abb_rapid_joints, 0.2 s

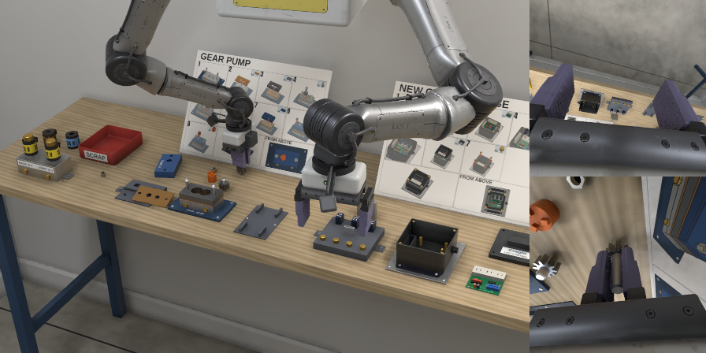R joints -3 36 -120 92 -23 -63 -133, -166 -219 45, 0 0 -100, -98 18 0, 13. L joints 53 34 -48 85 57 -103 36, 585 258 414, 0 0 -100, 0 -100 0, 94. Torso joints 751. Base. Camera 1737 584 1206, -80 -31 -51, -34 94 -4
T_ROB_R: MoveAbsJ [-3.2,36.4,-119.9,92.1,-22.7,-62.9,-133.5], vmax, fine, tool0;
T_ROB_R: g_MoveTo 13.2;
T_ROB_L: MoveAbsJ [52.6,34.0,-48.3,85.1,57.3,-103.3,35.9], vmax, fine, tool0;
T_ROB_L: g_MoveTo 94.0;
Set_torso [750.8];
Set_base [0.0,0.0,0.0];

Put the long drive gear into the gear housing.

T_ROB_R: MoveAbsJ [-2.7,38.6,-120.3,97.3,-22.9,-65.8,-134.8], vmax, fine, tool0;
T_ROB_R: g_MoveTo 0.0;
Set_base [0.0,0.1,0.0];
